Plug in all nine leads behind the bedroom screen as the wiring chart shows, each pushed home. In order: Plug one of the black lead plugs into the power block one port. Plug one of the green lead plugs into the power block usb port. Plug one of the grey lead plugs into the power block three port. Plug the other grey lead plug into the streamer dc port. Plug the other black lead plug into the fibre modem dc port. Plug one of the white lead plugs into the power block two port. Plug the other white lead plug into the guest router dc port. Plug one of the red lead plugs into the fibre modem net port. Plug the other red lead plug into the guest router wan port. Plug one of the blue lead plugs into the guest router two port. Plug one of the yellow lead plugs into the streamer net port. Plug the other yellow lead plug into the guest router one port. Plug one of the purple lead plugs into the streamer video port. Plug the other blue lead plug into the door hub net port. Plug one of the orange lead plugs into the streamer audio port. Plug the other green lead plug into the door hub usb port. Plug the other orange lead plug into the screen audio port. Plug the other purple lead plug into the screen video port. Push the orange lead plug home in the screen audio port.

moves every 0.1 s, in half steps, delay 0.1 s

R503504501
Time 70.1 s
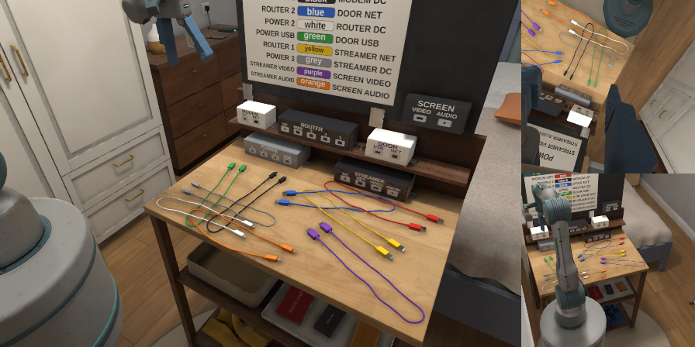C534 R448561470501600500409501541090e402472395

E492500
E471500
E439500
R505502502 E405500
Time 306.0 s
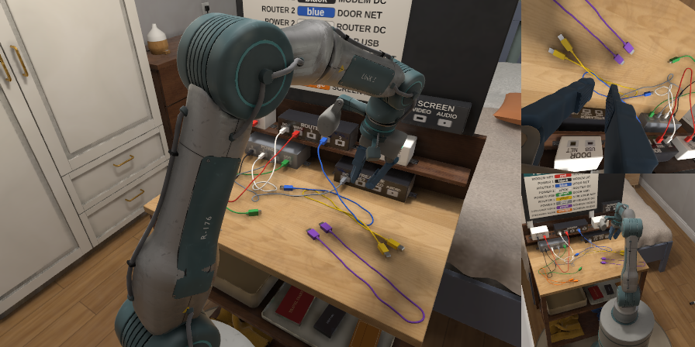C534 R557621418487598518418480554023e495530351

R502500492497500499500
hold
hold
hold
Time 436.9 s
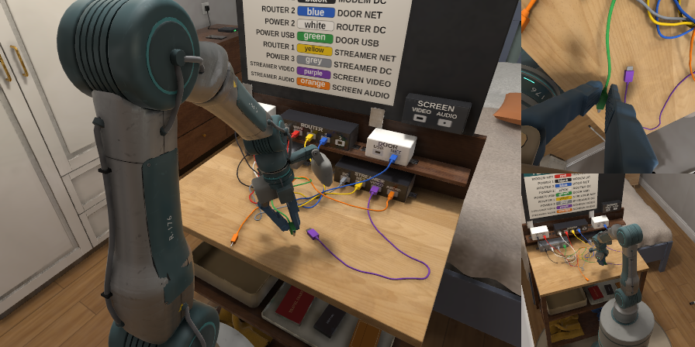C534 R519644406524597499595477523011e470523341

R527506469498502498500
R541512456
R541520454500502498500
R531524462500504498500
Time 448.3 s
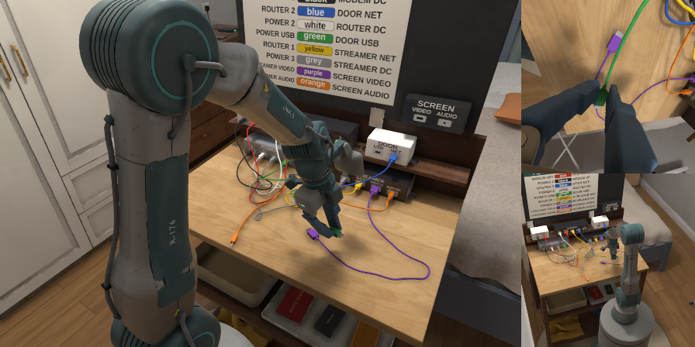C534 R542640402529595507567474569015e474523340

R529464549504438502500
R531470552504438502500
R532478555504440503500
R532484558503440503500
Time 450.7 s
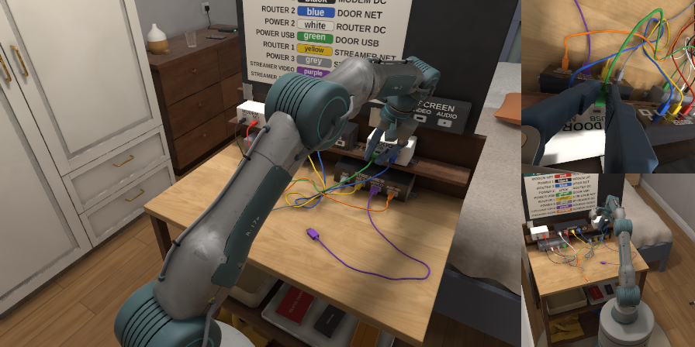C534 R575629456479595522420470552015e519558378

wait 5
R494500499
hold
hold
hold
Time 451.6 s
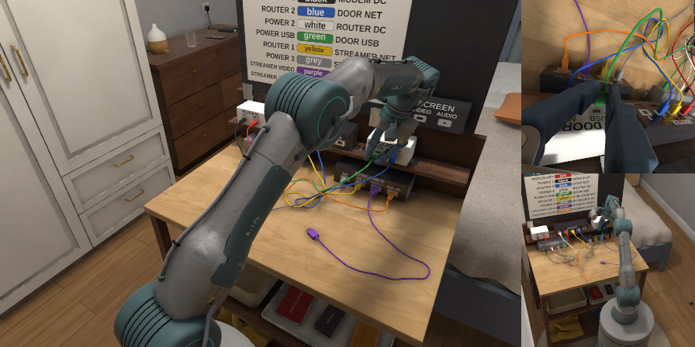C534 R575629456479595522420470552015e519558378

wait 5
R498500501500498500500
R499498503501498502500
R502500506501498502500
R504500507
R503500508
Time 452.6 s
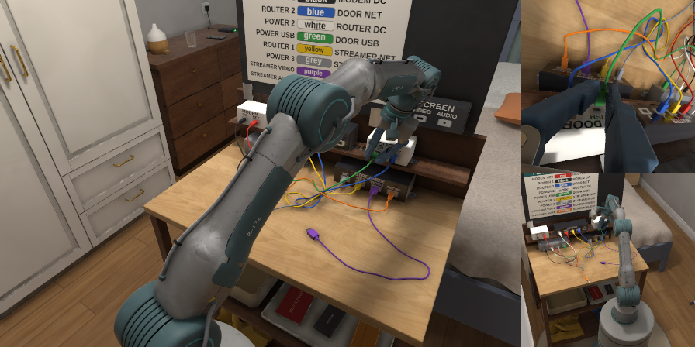C534 R575629457478595522419469551015e520559378

R503502508
R503502508
R504502509
R505502511
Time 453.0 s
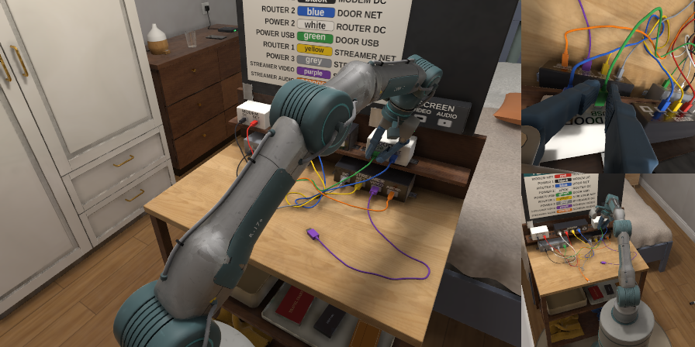C534 R576628458477595522419469551015e521561380

R506502513
R505502511
hold
R498502501
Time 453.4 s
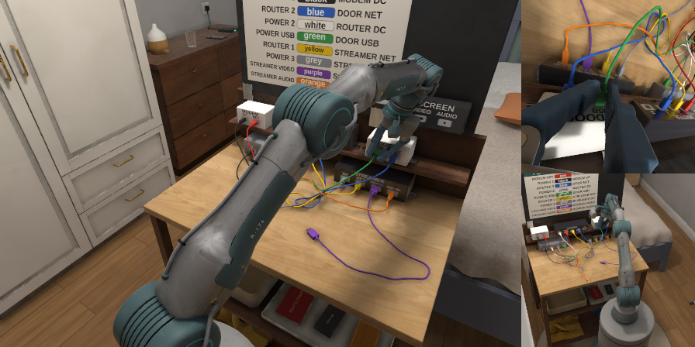C534 R577628459477595521420469551015e522564381

R496502498
hold
hold
hold
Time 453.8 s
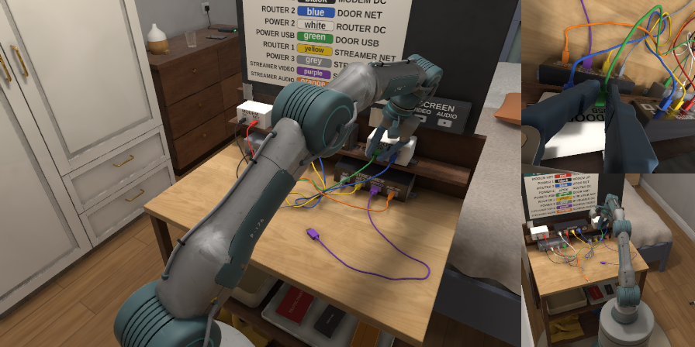C534 R577628459478595522419469551015e522562380

R496502498500500500510
R496502498500500500509
hold
hold
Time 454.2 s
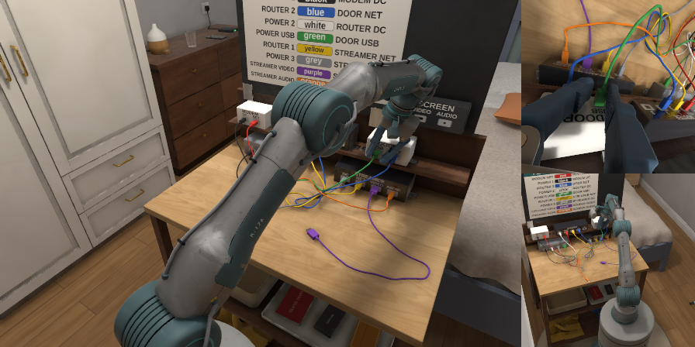C534 R577629459478595522419469551024e521562380

R496490491
R497470481499500498500
R487456458498500497500
R467460436497500495500
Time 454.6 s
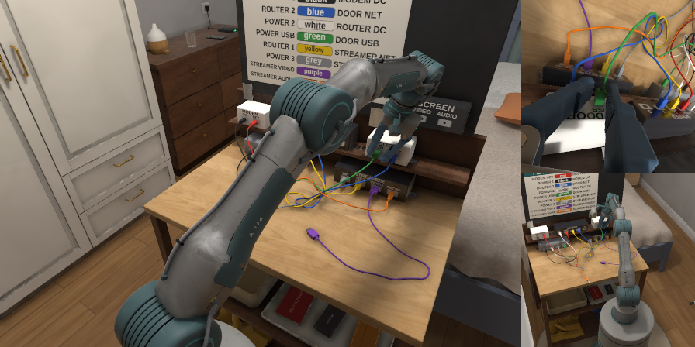C534 R577625457478595522419470551024e521560379

R447472420497500495500
R438484414497500495500
R437492412497500495500
R437498412497500495500
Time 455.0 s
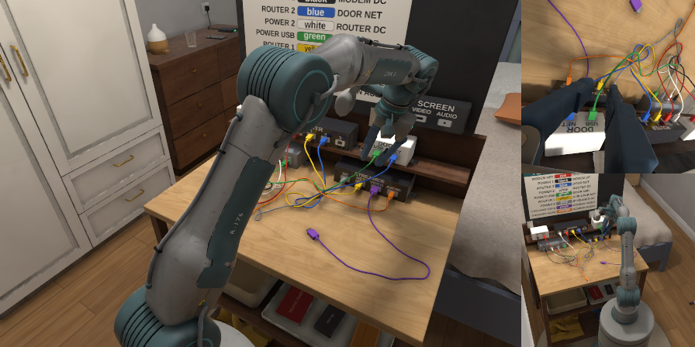C534 R566620441482596520418474551024e510544367

R437502412497502495500
R438504414495502496500
R440504417495500496500
R443504423495500496500
